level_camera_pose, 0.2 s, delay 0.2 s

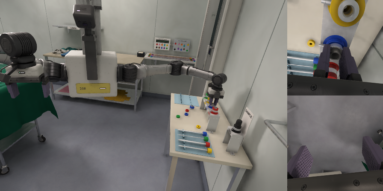R -394 280 549, 0 100 0, -98 0 -19, 94. L 519 503 1010, 0 100 -1, 99 0 -15, 20. Base. Camera 1464, 3 43 90, 100 -7 0
R401570387500600500402500481094 L630626503500600499599500485020 B500500500

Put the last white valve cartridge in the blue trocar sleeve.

L630626503500600499599500485038
